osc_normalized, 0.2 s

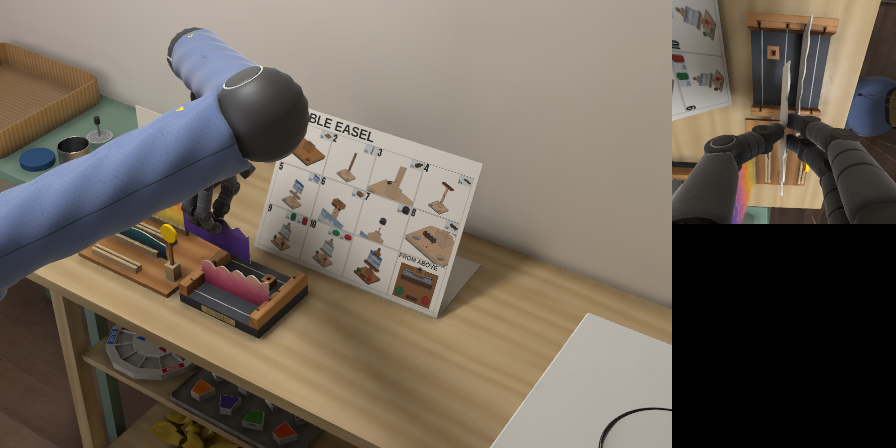R 668 -493 159, 3 8 -100, -93 37 1, 0, tips 0 -11 176, 15 9 178, -15 9 178. Base. Camera -790 -1045 1269, 79 17 -59, 21 -98 0

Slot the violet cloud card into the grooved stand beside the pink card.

[-0.089, -0.169, -0.055, 0.041, 0.049, -0.003, 1.00, 0.000, 0.000, 0.000, 0.000, 0.000, 0.000, 0.000, 0.000, 0.000, 0.000, 0.000, 0.000]
